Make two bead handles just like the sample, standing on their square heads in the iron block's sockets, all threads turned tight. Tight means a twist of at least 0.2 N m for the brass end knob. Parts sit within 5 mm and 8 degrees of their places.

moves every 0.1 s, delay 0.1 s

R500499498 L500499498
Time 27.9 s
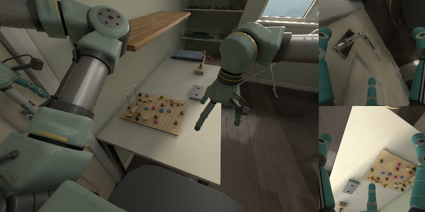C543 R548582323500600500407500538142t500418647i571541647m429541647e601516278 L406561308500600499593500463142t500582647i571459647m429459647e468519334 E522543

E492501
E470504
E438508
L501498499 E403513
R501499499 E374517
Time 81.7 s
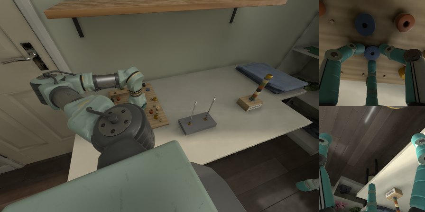C546 R602581261500600500462500593142t500418647i571541647m429541647e607516191 L471632361500600499556501583027t500521646i519489647m481489647e408565331 E567546

Lt500499499i495502497m504502497
Lt500498497i494504495m506503495
L500498498
L500490499m506503497
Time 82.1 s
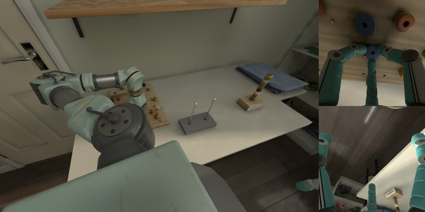C546 R602581261500600500462500593142t500418647i571541647m429541647e607516191 L471632361500600499556501583020t500519645i515491645m484491645e408565331 E567546

L501480499t500497499i495503498m506503498
L507467498t500496499i494503498m506503498
L516457497t500495498i493503497m507504497e509487515
L532452495t500494498i492504496m508505496e519489528
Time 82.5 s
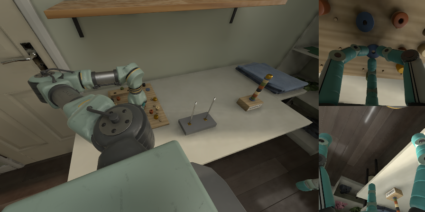C546 R602581261500600500462500593142t500418647i571541647m429541647e607516191 L473624361500600500556500583017t500518645i514493645m485492645e409562332 E567546

L545450494t500493498i491505496m509505496
L556451493t500492497i490505495m510506495
L560452492i489505495m511506495
L562452491
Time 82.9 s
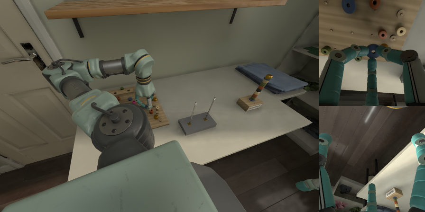C546 R602582261500600500462500593142t500418647i571541647m429541647e607516191 L487610359500600500556500583017t500518646i514493645m485492645e419558345 E567546

R499499498 L562452491m511506494
L562452491
L563452491
L563452491
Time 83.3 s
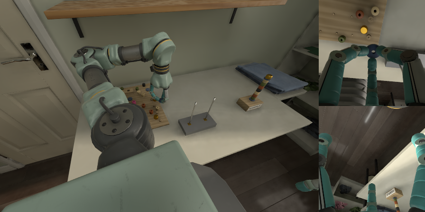C546 R602582261500600500462500593142t500418647i571541647m429541647e607516191 L504598357500600500556500583017t500518646i513493645m485492646e433555356 E567546

L564453491
L566458491
L569466490
L573474490
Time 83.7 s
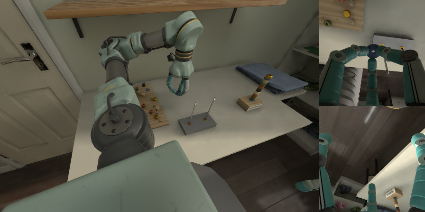C546 R602582261500600500462500593142t500418647i571541647m429541647e607516191 L526584355500600499556501583017t500518646i513493645m485492646e462549369 E567546

L575481490
L576485490e579484503
L573487490501500499500
L563489491
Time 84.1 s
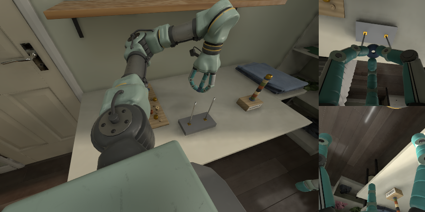C546 R601581261500600500462500593142t500418647i571541647m429541647e607515191 L548579353499600499556501583017t500518646i513493645m485492646e485544371 E567546

L548491492
L530494495
hold
hold
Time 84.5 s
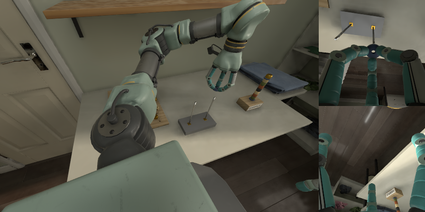C546 R601581261499600500462500593142t500418647i571541647m429541647e606515191 L561577351500600500556500583017t500518646i513493645m485492646e497541369 E567546

hold
hold
L500508496
L499518495
L499526494
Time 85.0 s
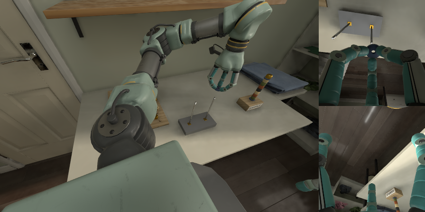C546 R601581261500600500462500593142t500418647i571541647m429541647e607515191 L561577351500600500556500583017t500518646i513493645m485492646e497541369 E567546

L498528496
L498524497
L499519498
L499512498
